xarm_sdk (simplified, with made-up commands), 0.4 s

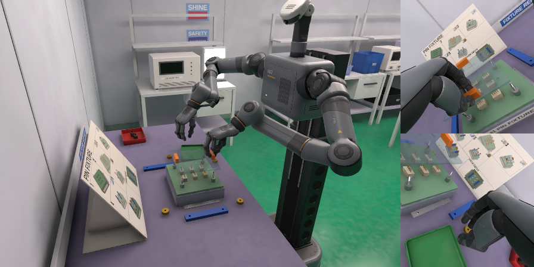R 514 -132 970, -1 0 -100, 94 35 -1, 20, tips 17 29 124, 25 66 125, 6 65 125, -13 40 66. L 487 111 1003, 26 -2 -97, -96 5 -26, 6, tips 16 -36 123, 25 -59 125, 6 -59 124, -14 -42 56. Camera 862 953 1521, -32 -84 -43, -93 36 0
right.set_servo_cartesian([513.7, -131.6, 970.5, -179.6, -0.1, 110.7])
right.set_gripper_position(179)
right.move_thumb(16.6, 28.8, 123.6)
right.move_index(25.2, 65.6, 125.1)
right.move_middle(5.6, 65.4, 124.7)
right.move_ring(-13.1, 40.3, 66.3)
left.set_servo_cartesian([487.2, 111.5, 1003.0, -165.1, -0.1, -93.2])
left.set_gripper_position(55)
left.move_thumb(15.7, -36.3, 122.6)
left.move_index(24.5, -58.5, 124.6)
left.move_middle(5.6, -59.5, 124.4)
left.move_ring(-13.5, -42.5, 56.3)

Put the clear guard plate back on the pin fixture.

right.set_servo_cartesian([513.2, -131.1, 970.8, -179.6, -0.1, 110.8])
right.set_gripper_position(178)
right.move_thumb(16.5, 29.1, 123.6)
right.move_index(24.9, 65.9, 125.1)
right.move_middle(5.6, 65.7, 124.7)
right.move_ring(-13.3, 40.3, 65.5)
left.set_servo_cartesian([485.8, 94.6, 989.5, -164.8, -0.2, -93.6])
left.set_gripper_position(0)
left.move_thumb(24.4, -78.3, 97.6)
left.move_index(22.5, -34.7, 113.1)
left.move_middle(5.6, -37.5, 111.4)
left.move_ring(-13.3, -42.1, 57.0)
